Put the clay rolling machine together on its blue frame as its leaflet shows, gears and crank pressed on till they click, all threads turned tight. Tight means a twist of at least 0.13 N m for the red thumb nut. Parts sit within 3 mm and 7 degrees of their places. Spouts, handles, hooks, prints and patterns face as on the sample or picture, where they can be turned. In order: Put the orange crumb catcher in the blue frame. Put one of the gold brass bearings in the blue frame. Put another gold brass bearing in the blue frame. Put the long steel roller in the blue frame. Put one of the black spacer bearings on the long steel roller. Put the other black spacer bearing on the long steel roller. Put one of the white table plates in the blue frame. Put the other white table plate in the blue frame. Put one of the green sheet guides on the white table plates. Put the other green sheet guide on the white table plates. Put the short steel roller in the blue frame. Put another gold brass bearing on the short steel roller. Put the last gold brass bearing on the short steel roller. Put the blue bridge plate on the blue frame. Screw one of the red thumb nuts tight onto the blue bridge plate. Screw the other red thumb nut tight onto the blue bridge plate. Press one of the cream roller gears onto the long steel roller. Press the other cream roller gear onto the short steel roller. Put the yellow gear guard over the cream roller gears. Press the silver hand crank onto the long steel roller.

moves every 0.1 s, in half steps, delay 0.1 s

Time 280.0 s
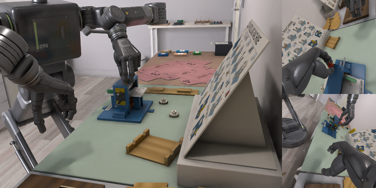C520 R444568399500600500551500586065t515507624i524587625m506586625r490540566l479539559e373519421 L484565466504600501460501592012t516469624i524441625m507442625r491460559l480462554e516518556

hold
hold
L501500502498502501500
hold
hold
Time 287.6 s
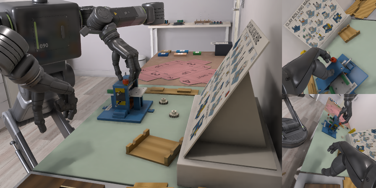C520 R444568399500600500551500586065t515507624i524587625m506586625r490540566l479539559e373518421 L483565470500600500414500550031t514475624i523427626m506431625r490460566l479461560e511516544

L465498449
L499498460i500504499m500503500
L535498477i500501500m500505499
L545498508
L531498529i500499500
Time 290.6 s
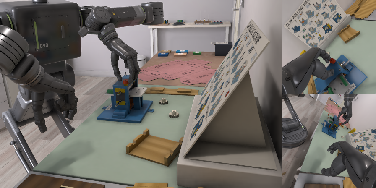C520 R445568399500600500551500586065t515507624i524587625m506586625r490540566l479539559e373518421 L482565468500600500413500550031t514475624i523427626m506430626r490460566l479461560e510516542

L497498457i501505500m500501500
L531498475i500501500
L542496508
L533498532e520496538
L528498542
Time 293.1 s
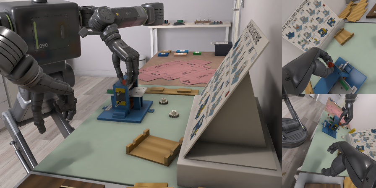C520 R444569399500600500551500586065t515507624i524587625m506586625r490540566l479539559e373518421 L484565467500600501431500572012t517467624i524439626m506441625r490460564l479461557e514517550

L501498502498588501500t501473488i497516494m499512494r500500497l501500497
L500496500498588501500t499473489m500510496e516506559
L500496500497582500500i498518493r500500497
L499496498497552500500t495474489m501507497r500500497l500500498
L497496500
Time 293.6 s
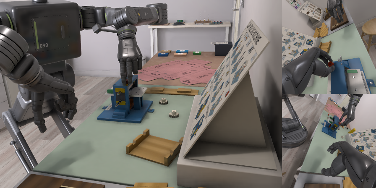C520 R444568399500600500551500586065t515507624i524587625m506586625r490540566l479539559e373518421 L485566467500600500495500600008t522465624i525438626m505446624r491460560l479461554e517519563

Lt493474489r499499497l500499498
hold
Lt496480493i497513496m500504498r500499499
Lt497493498i499504499m500502499r500500501l500501501
Lt500501500i500499500m500499500
Li500499500m500499500r500501501
Lt499501500i500498500m500498500
Lt499502500i500498500m500497500
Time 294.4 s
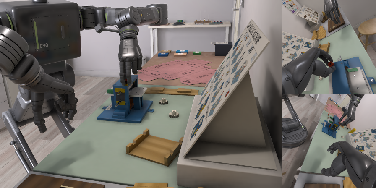C520 R444568399500600500551500586065t515507624i524587625m506586625r490540566l479539559e373518421 L485565467500600499496500600013t523468624i525436626m506444624r490460558l479461553e517519563

Lt498505500i500495500m500491500r500500501l501500501
Lt495508500i499495500m501486501r500500502l500500502
Lt495506500m501485501r500499505l500499504
Lt495503500i499499500m501494501l500500503
Lr500500504l500500504
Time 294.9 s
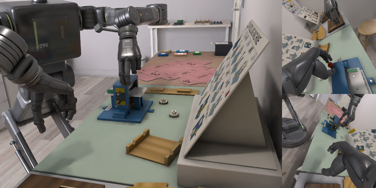C520 R444568399500600500552500586065t515507624i524587625m506586625r490540566l479539559e373518421 L484565466500600499496501600031t517475624i524431626m507429625r490460563l478460557e517519563

Lm500502500
Lr500500502
hold
Lm500501500
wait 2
L498498501500488500500
L498498501500474500500
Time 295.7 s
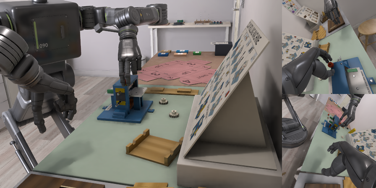C520 R444568399500600500551500586065t515507624i524587625m506586625r490540566l479539559e373518421 L485565467500600500495500600029t516475624i524431626m507431625r490460565l478461559e517519563

L498498504500456500500
L498498504502442499500
L498498501502432499500e487486451
L498498501500426500500
L498496501499428498500
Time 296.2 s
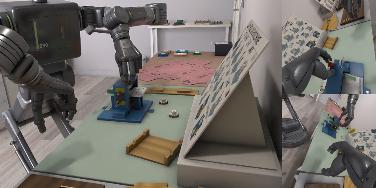C520 R444569399500600500551500586065t515507624i524587625m506586625r490540566l479539559e373519421 L484565467500600500447500585029t516475624i524431626m507431625r490460565l478461559e515517553

L500496503499436498500
L500496503500450500500
L500498503500468500500e487494470
L500498503500484500500
L500498503
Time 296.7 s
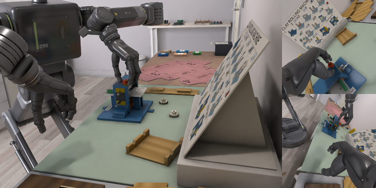C520 R444569399500600500551500586065t515507624i524587625m506586625r490540566l479539559e373519420 L484565467500600500415500552029t516475624i524431626m507431625r490460565l478461559e511516544

hold
hold
Lt499497500i500505499m500503500
Lt499495500i500507499m500505500
Lt500495500
Lt500495500i500504500m500505500
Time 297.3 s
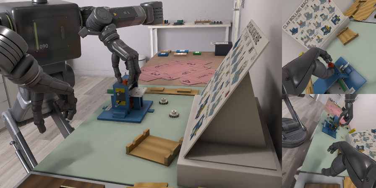C520 R444568399500600500551500586065t515507624i524587625m506586625r490540566l479539559e373519420 L484565467500600500414500552022t515472624i524436625m507435625r490460565l478461559e511516543

Lt500496500i500504500m500505500
Lt500496500i500499500m500505500
L500498503500506500500t500501500m500505500
L500498503500536500500t500494498i499503499m500502499
L500498503500568500500t501486495i498508498m499506497r500500498l501500498
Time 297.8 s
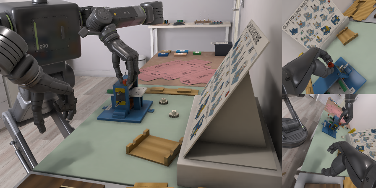C520 R444568399500600500551500586065t515507624i524587625m506586625r490540566l479539559e373519420 L484565467500600500417500556016t515469625i524437625m507440626r490460565l478461559e512516546

L500498503500584500500m499505497r500500497e525506567
L501498502498590501500t501485495i499509498m500506497l501499497
L500498500498588501500t499483494i499511497m500507497r500500497
L500498500498582501500t497480493i499513496m500507497r500500497l500500498
L497496500497552500500t496478492i498515495l500500498e505500522
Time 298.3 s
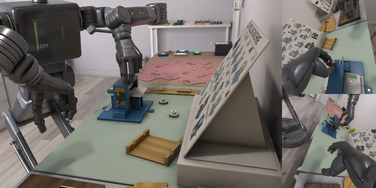C520 R444568399500600500551500586065t515507624i524587625m506586625r490540566l479539559e373519421 L485565467500600500481500598011t519466624i524437626m506444624r491459562l479460556e517519562

Lt496476490i497516494m500506497r499500497l500500498
L496496501500504500500t495475489l500499498
Lr500499497l500499498
Lt494475490i497517494l500499498
L496496498500506500500
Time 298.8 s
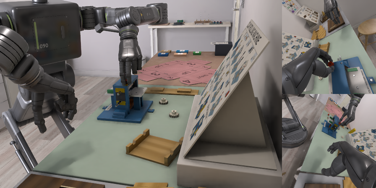C520 R444568399500600500551500586065t515507624i524587625m506586625r490540566l479539559e373518421 L485565467499600500496500600009t520465624i524437626m505445623r490459558l478459553e517518563

L494496499502536499500r499499499l500499498
L496498501502568499500
L497498500500582500500t493476489r499499499
L494498499498586501500
L494498499500586500500
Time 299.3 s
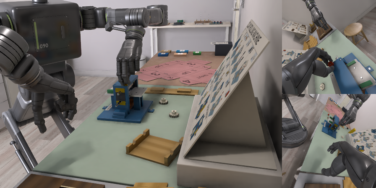C520 R444568399500600500551500586065t515507624i524587625m506586625r490540566l479539559e373518421 L485565466500600501543500590009t519465624i524437626m505445624r490458556l478458551e517522561

L493496501500582500500
L494496502500554500500t491476490i497518493m501504498r500499500
L492496503500522500500
hold
Lt490475489m500502499
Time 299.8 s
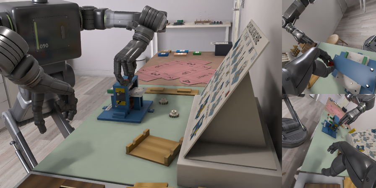C520 R444569399500600500551500586065t515507624i524587625m506586625r490540566l479539559e373518420 L485565466499600500579501561008t514465624i523437626m506446623r490457556l478458551e515526554

Lt499483493i499514495m500501499
Lt506500500i500504499m500499500
Lt509510504i500497501m500499500
Lt509510504i499495501m500499500
Lt509509503i500495500m500498500
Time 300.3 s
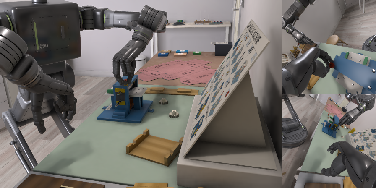C520 R444568399500600500552500586065t515507624i524587625m506586625r490540566l479539559e372518420 L484565465499600499580501560003t505460621i524439625m506446623r490457556l478458551e515526554

L500500510502500499500t508508502i500496500m500497500
Lt509511502i500494500m500491501r500501501l500501501
Lt510511502m500487501r500500503
Lt507509501i500498500m500487502r500501504l501502505
Lt502504501m500493501r500501503l501501504
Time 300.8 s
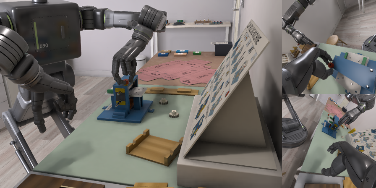C520 R444568399500600500551500586065t515507624i524587625m506586625r490540566l479539559e373518421 L484565466499600500580501560027t515474624i523431626m506434624r490458558l478459552e515526554

Lt499500500m500498501r500503504l501501506
Lt498498500m500501500r500502504
Ll500501504
Lr500500502l500500502
Lr500500502
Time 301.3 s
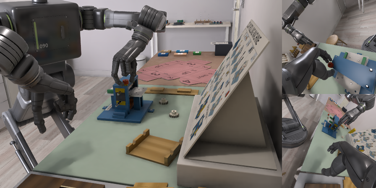C520 R444568399500600500551500586065t515507624i524587625m506586625r490540566l479539559e373518421 L484565466500600500580500560029t515475624i523431626m506431625r490460564l478461559e515526554

L500498503500498500500
L500498503500486500500l501500500
L500498503500472500500e506488518
L498498504500456500500
L500496503499440498500
